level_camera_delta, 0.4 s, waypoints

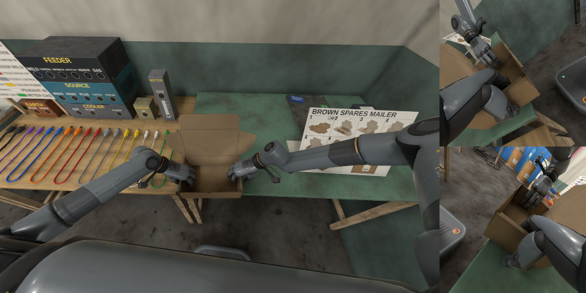R 89 657 309, -3 100 0, -100 -3 0, 31, tips 17 20 124, 25 63 125, 6 73 125, -14 68 121. L -155 651 292, 3 100 2, -100 3 -1, 21, tips 17 -31 122, 26 -69 124, 6 -69 124, -14 -68 121. Base. Camera 1461, 0 80 60, 100 0 0

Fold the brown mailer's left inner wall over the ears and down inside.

R500500501500500500487t500509500i500499500m500492500r501492500 L498504500500500500485t502481493i499514497m500508498r500505499 B500500500
